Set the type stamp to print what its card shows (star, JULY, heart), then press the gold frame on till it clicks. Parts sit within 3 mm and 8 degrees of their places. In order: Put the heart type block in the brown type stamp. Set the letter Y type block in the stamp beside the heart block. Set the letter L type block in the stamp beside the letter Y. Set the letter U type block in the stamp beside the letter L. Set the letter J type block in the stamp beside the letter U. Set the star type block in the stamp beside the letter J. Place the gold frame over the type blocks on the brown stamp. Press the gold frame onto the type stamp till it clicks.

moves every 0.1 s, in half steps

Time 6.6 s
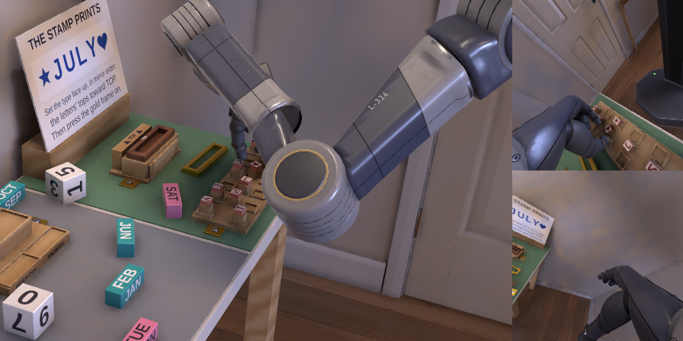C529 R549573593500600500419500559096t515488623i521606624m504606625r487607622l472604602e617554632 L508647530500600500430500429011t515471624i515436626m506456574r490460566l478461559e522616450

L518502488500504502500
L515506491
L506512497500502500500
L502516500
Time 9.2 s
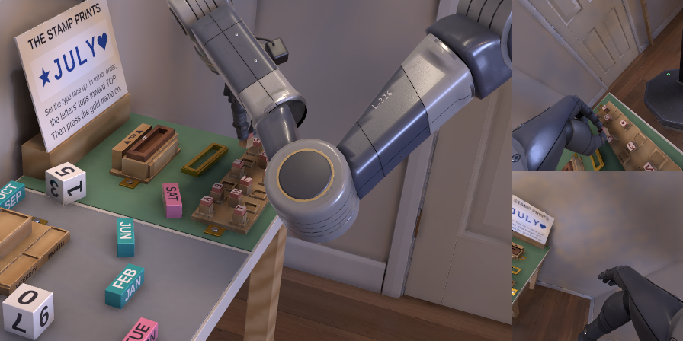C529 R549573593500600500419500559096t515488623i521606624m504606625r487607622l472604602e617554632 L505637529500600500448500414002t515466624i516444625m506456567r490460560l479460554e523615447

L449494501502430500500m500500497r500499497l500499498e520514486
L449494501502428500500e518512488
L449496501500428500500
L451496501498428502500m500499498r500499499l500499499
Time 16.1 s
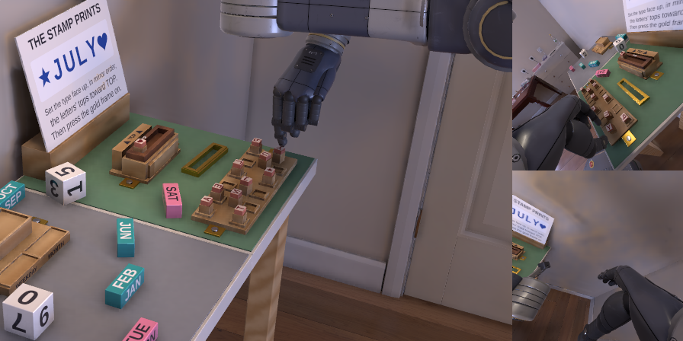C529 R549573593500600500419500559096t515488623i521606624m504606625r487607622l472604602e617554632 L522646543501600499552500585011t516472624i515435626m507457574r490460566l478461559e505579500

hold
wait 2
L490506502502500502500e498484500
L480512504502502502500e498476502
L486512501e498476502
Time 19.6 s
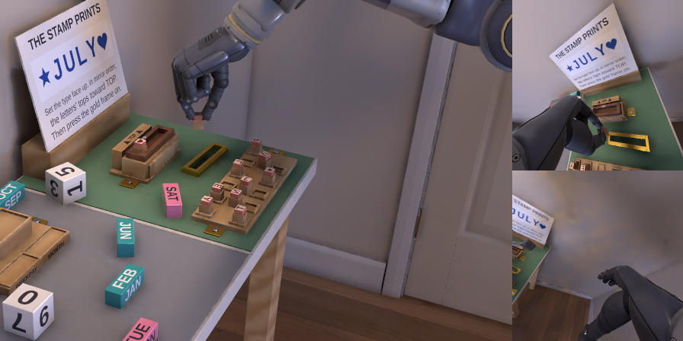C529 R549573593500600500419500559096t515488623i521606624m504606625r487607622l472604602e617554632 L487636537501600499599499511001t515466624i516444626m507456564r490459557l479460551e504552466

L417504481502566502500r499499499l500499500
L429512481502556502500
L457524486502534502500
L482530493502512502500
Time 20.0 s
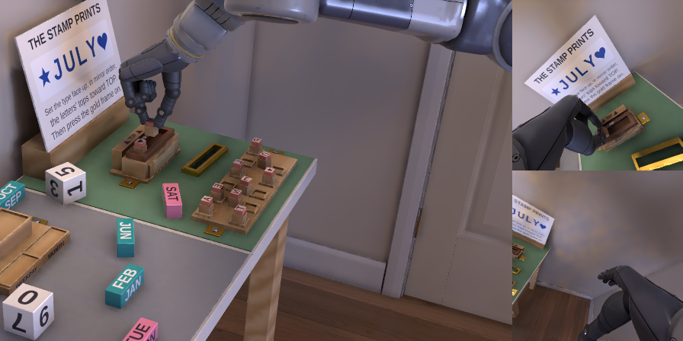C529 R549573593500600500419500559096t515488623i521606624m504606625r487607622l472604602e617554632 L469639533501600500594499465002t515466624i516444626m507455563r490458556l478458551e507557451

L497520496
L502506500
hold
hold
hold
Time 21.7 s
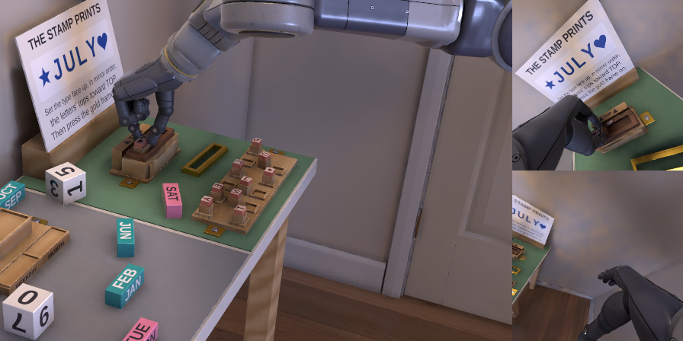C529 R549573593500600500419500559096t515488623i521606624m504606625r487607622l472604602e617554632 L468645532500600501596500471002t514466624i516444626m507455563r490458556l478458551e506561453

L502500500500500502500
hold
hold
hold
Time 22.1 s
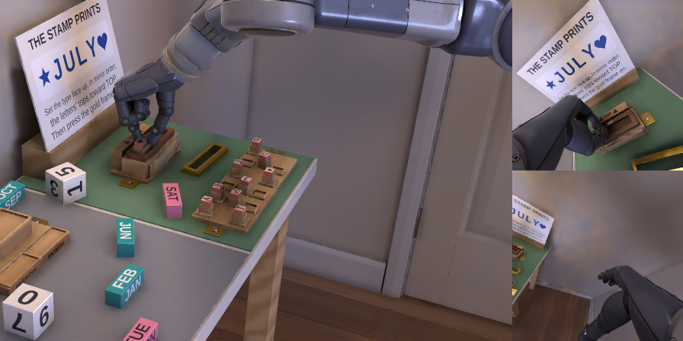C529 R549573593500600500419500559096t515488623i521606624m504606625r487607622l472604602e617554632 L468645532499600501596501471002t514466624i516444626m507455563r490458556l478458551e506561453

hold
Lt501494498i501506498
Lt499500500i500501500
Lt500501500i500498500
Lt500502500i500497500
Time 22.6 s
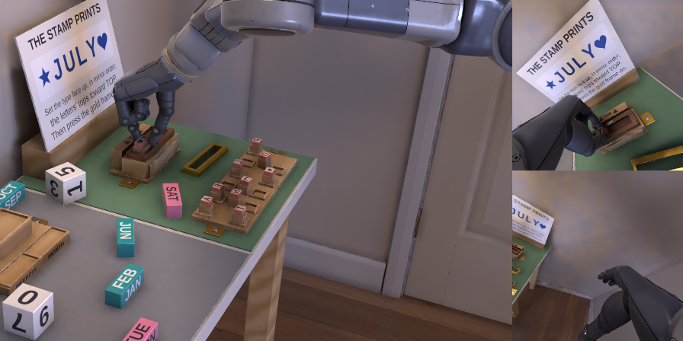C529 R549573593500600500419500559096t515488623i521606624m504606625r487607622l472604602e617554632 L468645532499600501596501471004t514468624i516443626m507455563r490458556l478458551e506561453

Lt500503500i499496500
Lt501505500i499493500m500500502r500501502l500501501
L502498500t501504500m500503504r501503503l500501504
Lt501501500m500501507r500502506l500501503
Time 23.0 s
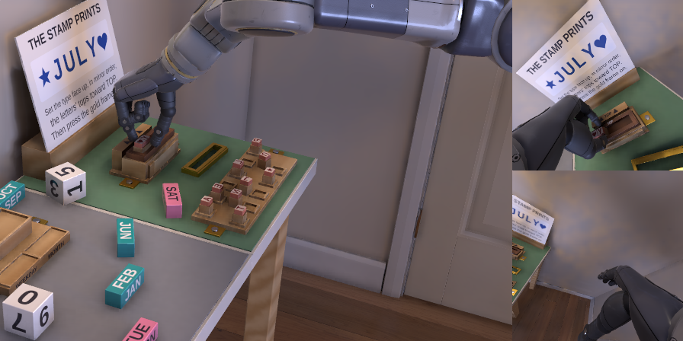C529 R549573593500600500419500559096t515488623i521606624m504606625r487607622l472604602e617554632 L467645532499600501596501471011t515472624i515437626m507456565r490459558l478459552e506561453

Lm500500504r500501504l501501505
Lm500500503r500500503l501501504
L504490499t500499500m499500502r500500502l500500503
L504474499r500500502l500500502
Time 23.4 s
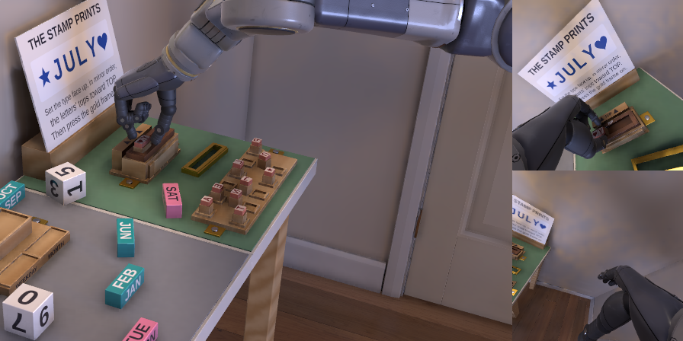C529 R549573593500600500419500559096t515488623i521606624m504606625r487607622l472604602e617554632 L468644532499600501596501471011t515471624i515435626m506457570r490460563l478460558e506560452

L520466496m500500502r500500502
L548470495500504500500m500500502r500500502
L571482490500506498500m500500502r500500502l501500501e510502476
L585494488500506498500m500500502e508518476
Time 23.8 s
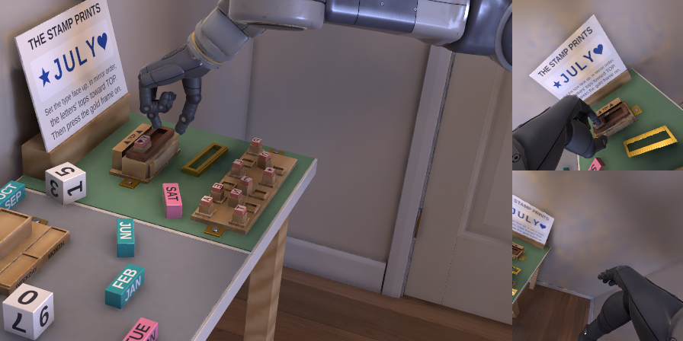C529 R549573593500600500419500559096t515488623i521606624m504606625r487607622l472604602e617554632 L479639530500600501595500469010t515471624i515435626m506457572r490460565l479460559e508557448

L589504487500506500500l501501501e505514485
L590508489500506500500m500499502r500500501e502508489
L585512488500506498500e501512494
L577518489498506498500e496520501
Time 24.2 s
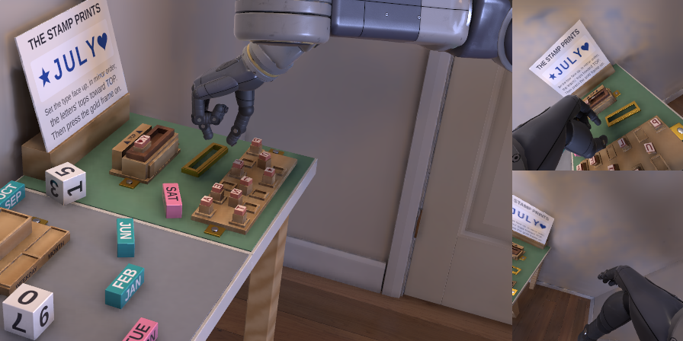C529 R549573593500600500419500559096t515488623i521606624m504606625r487607622l472604602e617554632 L498641528500600501593500464011t515471624i515435626m506457574r490460566l479461560e509560445

L558526493e491522506
L530528496500502500500e492520512
L510522498e495514507
L502510500e498510502
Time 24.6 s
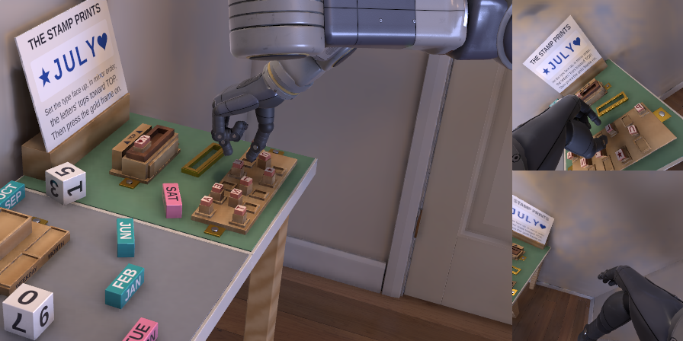C529 R549573593500600500419500559096t515488623i521606624m504606625r487607622l472604602e617554632 L503646527500600500593500463011t515471624i515435626m506456574r490460566l479461560e507565447

L502502500
hold
L502498500
hold
hold
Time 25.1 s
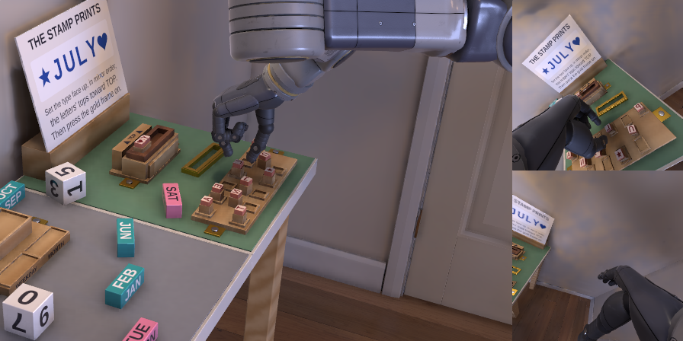C529 R549573593500600500419500559096t515488623i521606624m504606625r487607622l472604602e617554632 L504646527500600500593500463011t515471624i515435626m506456574r490460566l479461560e507565447

L502504510
L501508518500498498500
L501512514
L501514504500498500500
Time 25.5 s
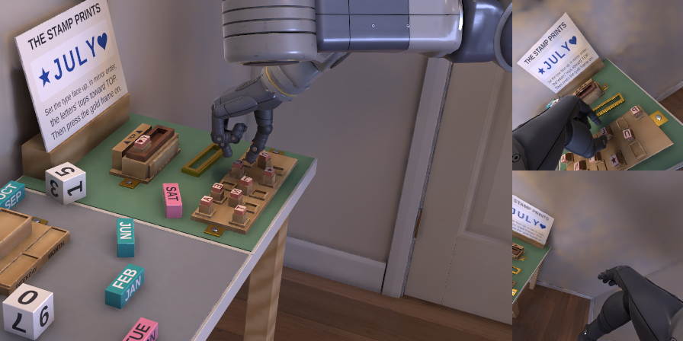C529 R549573593500600500419500559096t515488623i521606624m504606625r487607622l472604602e617554632 L503648530501600500593499464011t515471624i515435626m506456574r490460566l479461560e506567450

L502514500
L502512498
L502510498
hold
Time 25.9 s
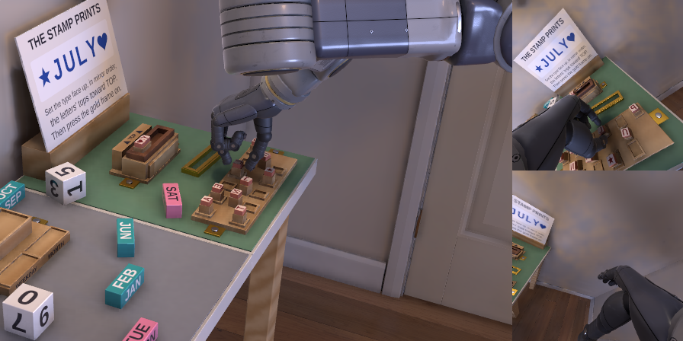C529 R549573593500600500419500559096t515488623i521606624m504606625r487607622l472604602e617554632 L503651529501600500593499464011t515471624i515435626m506456574r490460566l479461560e506570450

L502502500
L502500500
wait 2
Lt500496500i501506500
hold
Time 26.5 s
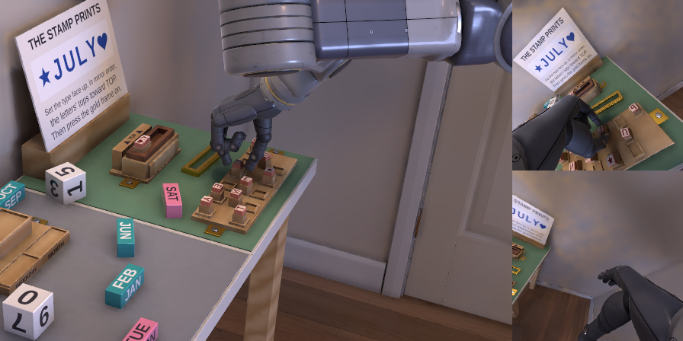C529 R549573593500600500419500559096t515488623i521606624m504606625r487607622l472604602e617554632 L503651529501600500593499464010t515470624i515436626m506456574r490460566l479461560e506570450

Lt500496500i501507500
Lt500496500i500506500
Lt500496500i500506500
Lt500500499i500503499
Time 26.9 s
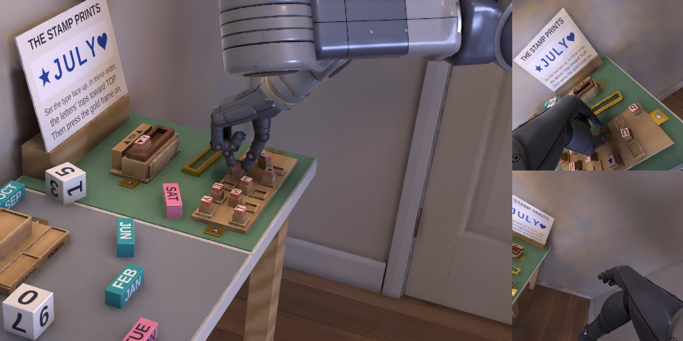C529 R549573593500600500419500559096t515488623i521606624m504606625r487607622l472604602e617554632 L503651529501600500593499464003t515467625i516442627m506456574r490460566l479461560e506570450

Lt500496498i501507497m500500499r500499499l500500499
Lt501491497i502511496m500500497r500500497l500500497
Lt501488497i502513496l501500497
Li502512496m500500497r500500497
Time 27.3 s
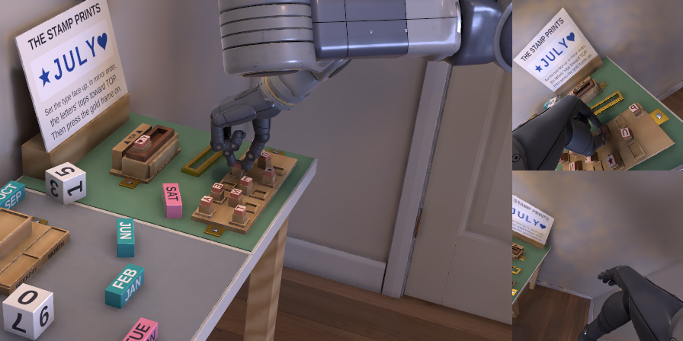C529 R549573593500600500419500559096t515488623i521606624m504606625r487607622l472604602e617554632 L503651529501600500593499464001t515466624i516443626m506456572r490460564l479461558e506570450

L504488499m500500497r500500497l501499497
L504472499m500500497r500500497e500474502
L496454501m500500497r500500497
L487438505m500500497r500500497l500500498
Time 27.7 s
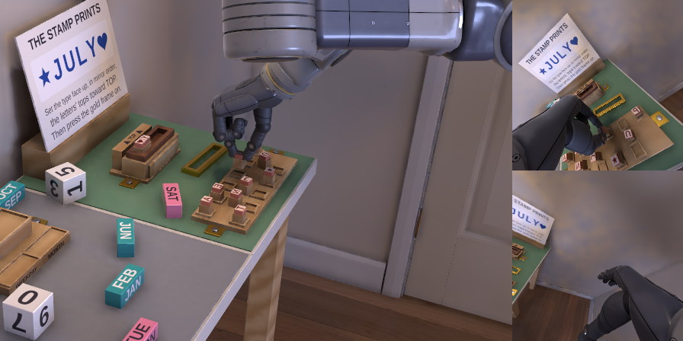C529 R549573593500600500419500559096t515488623i521606624m504606625r487607622l472604602e617554632 L503646529501600500593499464001t515466624i516444626m506456569r490460560l479460555e506565449

L463444509
L434464515m500500497r500499497l500500498e506470497
L412480519e501480506
L404486522500502502500m500500497l500499499e496492513
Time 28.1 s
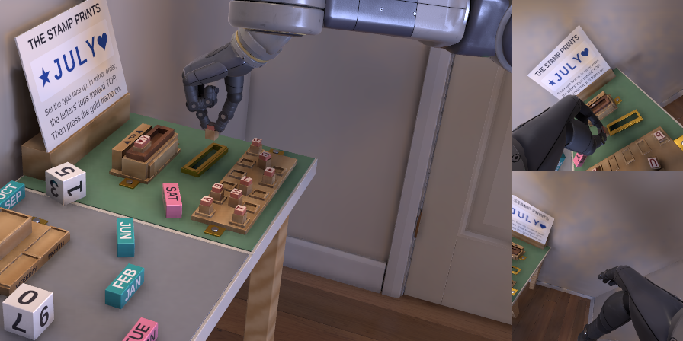C529 R549573593500600500419500559096t515488623i521606624m504606625r487607622l472604602e617554632 L490637533501600500593499464001t515466624i516444626m507456565r490460557l479460552e507559449

L408494521e492506520
L417506516m500499498r499499499l500499499e490510522
L438518508e491518516
L469526500
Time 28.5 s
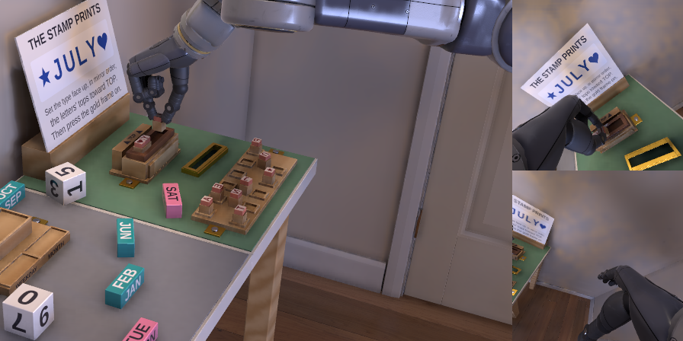C529 R549573593500600500419500559096t515488623i521606624m504606625r487607622l472604602e617554632 L471638536501600500593499464002t515466624i516444626m507455563r490459556l478459551e506560452

L491524496r500498499l500499499
hold
hold
hold
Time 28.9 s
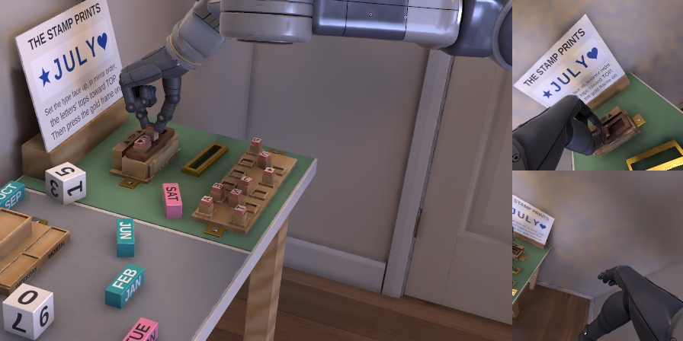C529 R549573593500600500419500559096t515488623i521606624m504606625r487607622l472604602e617554632 L470642536500600500593500464002t515466624i516444626m507455563r490457556l478458551e505563452

hold
L502500500
hold
hold
hold
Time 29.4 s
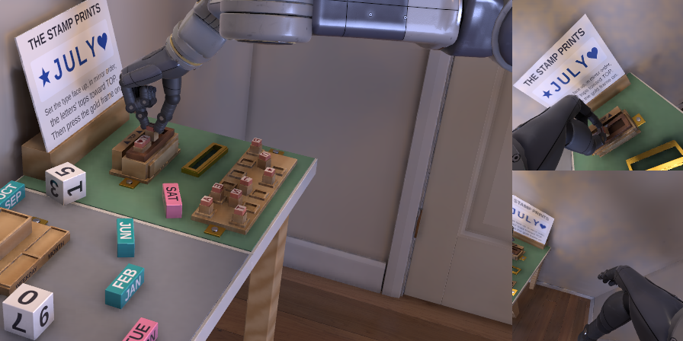C529 R549573593500600500419500559096t515488623i521606624m504606625r487607622l472604602e617554632 L470642536500600500593500464002t515466624i516444626m507455563r490457556l478458551e505563452

L497500496497494493500
L493500495493488487500
L494502499493492485500
L498506500495498487500
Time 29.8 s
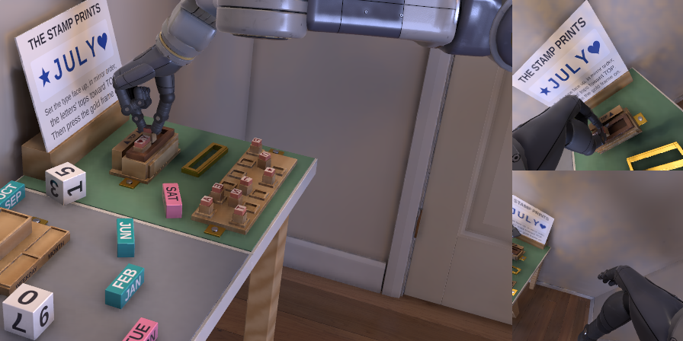C529 R549573593500600500419500559096t515488623i521606624m504606625r487607622l472604602e617554632 L469643535510599496594490469002t515466624i516444626m507455563r490457556l478458551e504563455

L498504500
L496502501
L498502500501500504500
L502502500501500508500
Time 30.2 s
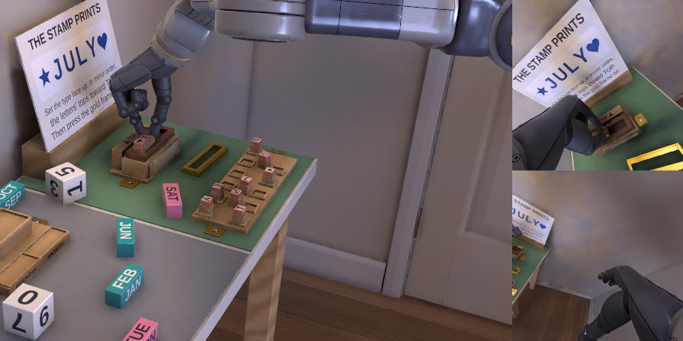C529 R549573593500600500419500559096t515488623i521606624m504606625r487607622l472604602e617554632 L468643535510599496594490469002t515466624i516444626m507455563r490457556l478458551e504564456

L505506495505500513500e502502491
L509510494508500519500
L507506495
hold
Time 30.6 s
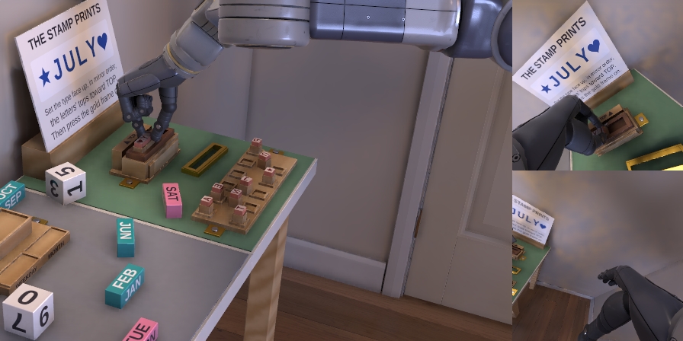C529 R549573593500600500419500559096t515488623i521606624m504606625r487607622l472604602e617554632 L469645535500600500595500469002t515466624i516444626m507455563r490457556l478458551e505565453

L502500500500500502500
hold
hold
hold
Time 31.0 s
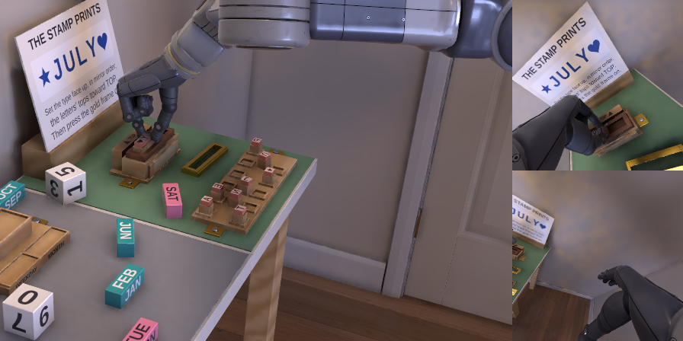C529 R549573593500600500419500559096t515488623i521606624m504606625r487607622l472604602e617554632 L469645535500600500595500469002t515466624i516444626m507455563r490457556l478458551e505565453

hold
Lt501495498i501505498
Lt500499500i500501500
Lt500501500i500498500
Lt500503500i500497500
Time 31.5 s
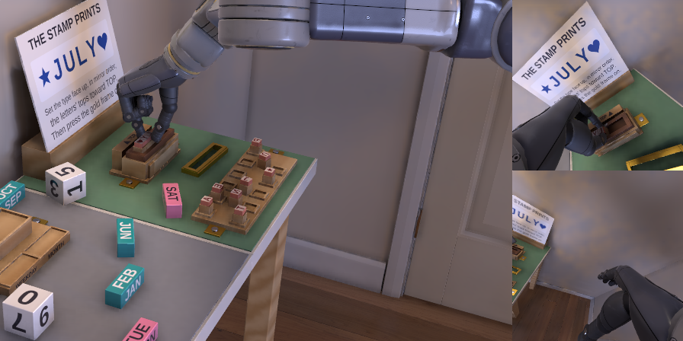C529 R549573593500600500419500559096t515488623i521606624m504606625r487607622l472604602e617554632 L469645535500600500595500469004t515468624i516443626m507455563r490457556l478458551e505565453

Lt500504500i499496500
Lt500505500i499492500m500500502r500501502l500501501
Lt500503500i499494500m500499504r500504503l501502505
Lt501500500m500501504r500501505l500501504
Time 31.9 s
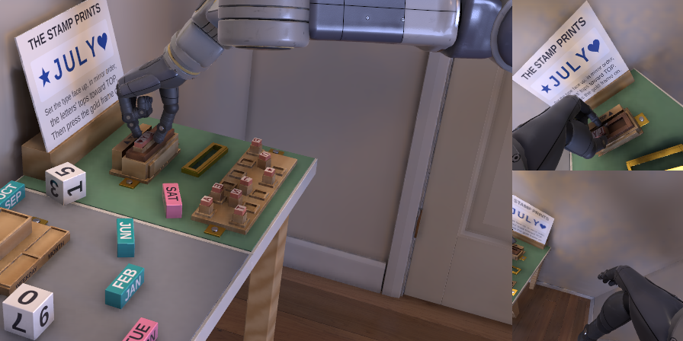C529 R549573593500600500419500559096t515488623i521606624m504606625r487607622l472604602e617554632 L468645535500600500595500469012t514472624i515436626m507455565r490458557l478459552e505565453

Lm500502507r500501504l501502504
Lt500499500r500499505l500501504
L504488499i500501500m500499504r500501505l501501504
L506468499500504500500m500500502r500500504e504476497
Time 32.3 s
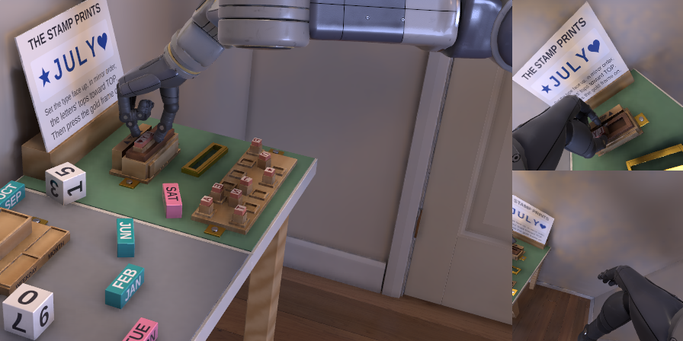C529 R549573593500600500419500559096t515488623i521606624m504606625r487607622l472604602e617554632 L469644535500600500595500469011t515471624i515435626m507457571r490459563l478461558e505564453

L512460500500520500500m499500502e510468486
L523468502500546500500r500500501l500500501e516472468
L531482502500564500500m500500502e519480462
L533494502500572500500e517484470
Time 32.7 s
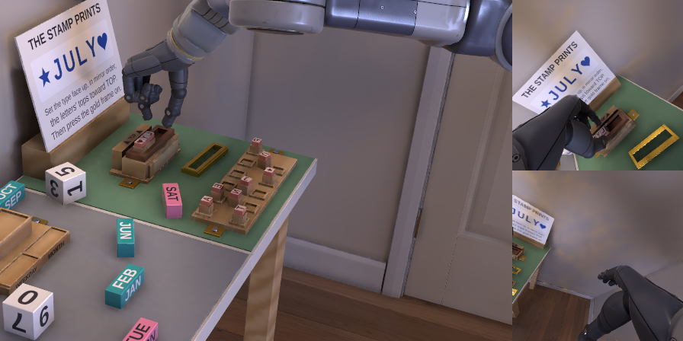C529 R549573593500600500419500559096t515488623i521606624m504606625r487607622l472604602e617554632 L473638535500600500581500441011t515471624i515435626m506457573r490460566l479461559e508558447

L535500503500572500500m500500501e513498473
L531500504500568500500
L529502503500564500500
L531502502500566500500e505586473
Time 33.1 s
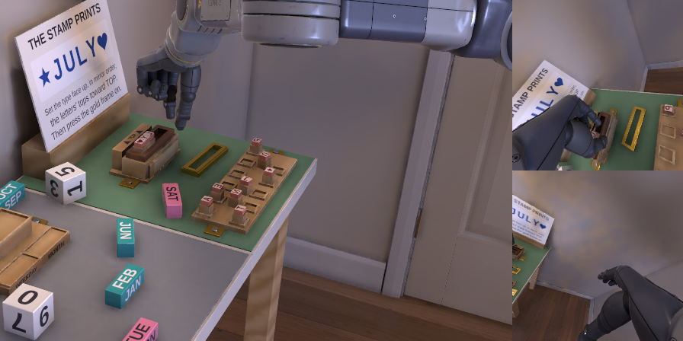C529 R549573593500600500419500559096t515488623i521606624m504606625r487607622l472604602e617554632 L479638536500600500541500409010t515471624i515435626m506457574r490460566l479461560e511561441

L535502502500570498500
L537502503500574498500
L538502505500576500500
L536502505500576502500e484538536
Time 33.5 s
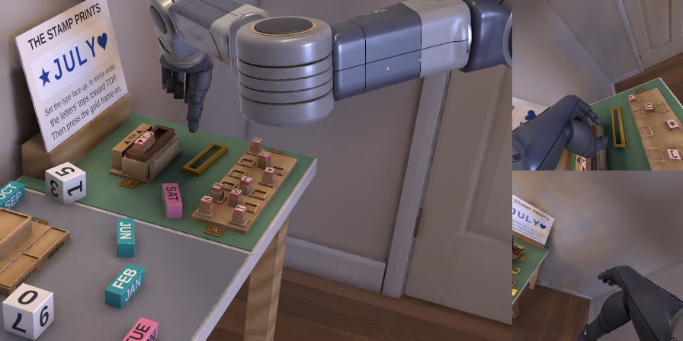C529 R549573593500600500419500559096t515488623i521606624m504606625r487607622l472604602e617554632 L487639537501600500488500401010t515471624i515435626m506457574r490460566l479461560e510578441

L535500503500576502500e481520540
L537500503500576500500e479516549
L535500503500576500500e477512559
L535502503500574500500e479504559
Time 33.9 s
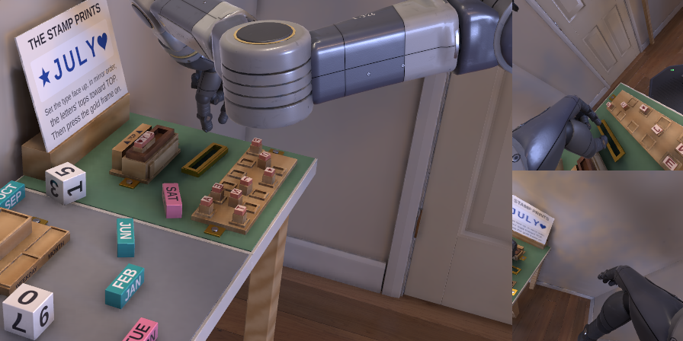C529 R549573593500600500419500559096t515488623i521606624m504606625r487607622l472604602e617554632 L494639538500600500441500419010t515471624i515435626m506457574r490460566l479461560e506582450

L535502503500574500500e479500563
L537502503498574500500e481498569
L535500503498574500500e484492568
L535502503500574500500e486482568
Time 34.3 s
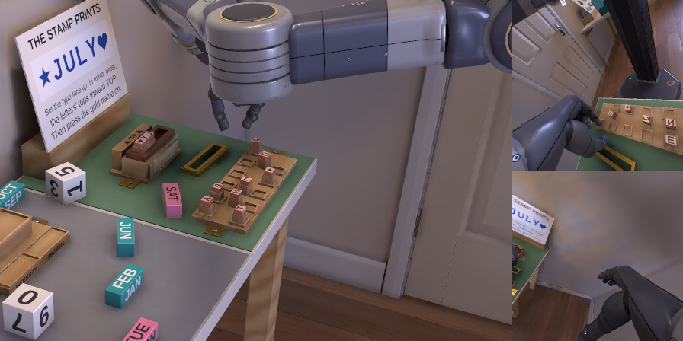C529 R549573593500600500419500559096t515488623i521606624m504606625r487607622l472604602e617554632 L502640538500600500404500471010t515471624i515435626m506457574r490460566l479461560e503581464

L535502503500574500500e490484567
L537500503500574500500e494488564
L535502503500574500500e497490562
L533506502500572500500e500496563
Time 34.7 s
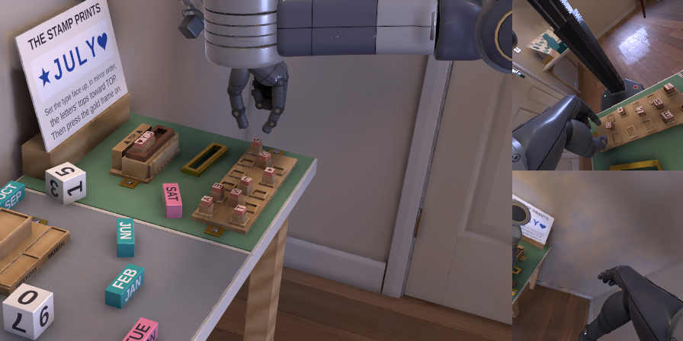C529 R549573593500600500419500559096t515488623i521606624m504606625r487607622l472604602e617554632 L509640539500600500402500520010t515471624i515435626m506457574r490460566l479461560e501578478

L531510502500564500500e502496555
L522524500500542500500e503508538
L512532500500518500500
L504522499500506500500
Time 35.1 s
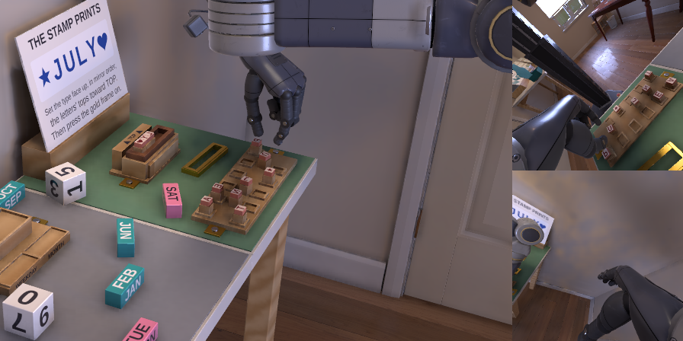C529 R549573593500600500419500559096t515488623i521606624m504606625r487607622l472604602e617554632 L514645540500600500418500558010t515471624i515435626m506457574r490460566l479461560e502579485

hold
hold
hold
hold
L498502488500500502500
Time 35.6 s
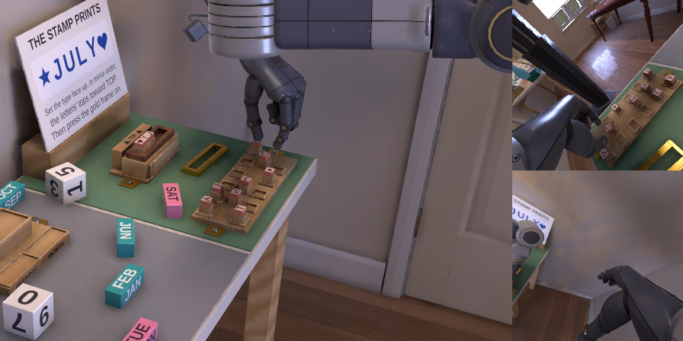C529 R549573593500600500419500559096t515488623i521606624m504606625r487607622l472604602e617554632 L514646540500600500419500558010t515471624i515435626m506457574r490460566l479461560e502580486

L494508479500502502500
L497512482
L500514492
L502514498
